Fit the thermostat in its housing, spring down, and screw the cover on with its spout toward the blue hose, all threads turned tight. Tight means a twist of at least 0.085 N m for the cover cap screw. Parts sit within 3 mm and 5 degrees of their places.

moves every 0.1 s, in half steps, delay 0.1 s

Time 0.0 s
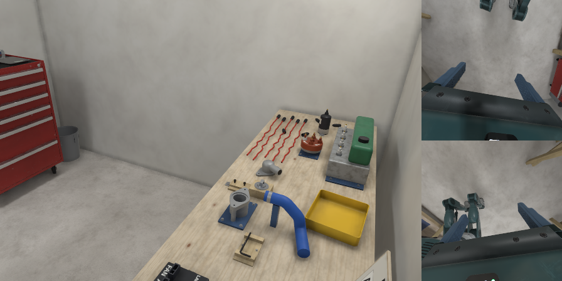C527 R326611375499600500566500425110e284570315 L298612470500600500434500575110e228569493

hold
B501500499
B505501497
B510503493
B515505490
B519506486
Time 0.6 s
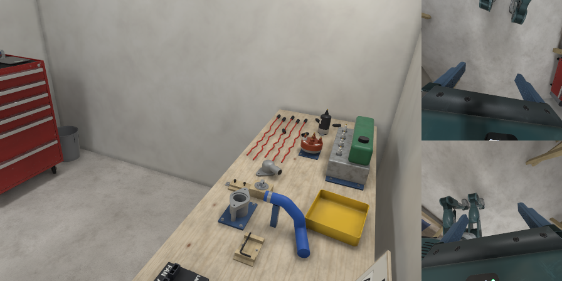C527 R327611376499600500565500424110e285570316 L300612471500600500435500576110e230569494

B524507483
B529508480
B534510477
B538511473
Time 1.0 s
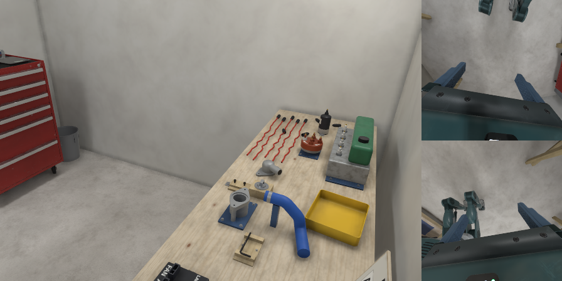C527 R331611379499600500562500421110e286570321 L309612475500600500439500579110e240569502

B541512471
B546513468
B549514466
B554514463
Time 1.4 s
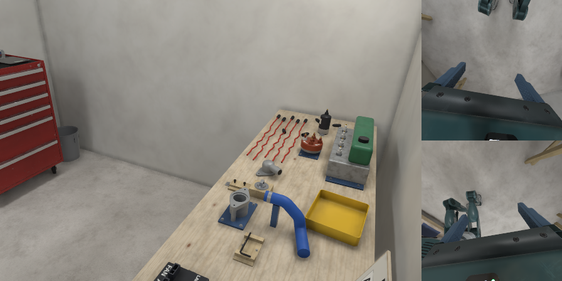C527 R338611384499600500555500416110e288570330 L324612481500600500446500584110e258569514

B557515460
B560516458
B562517456
B564517455
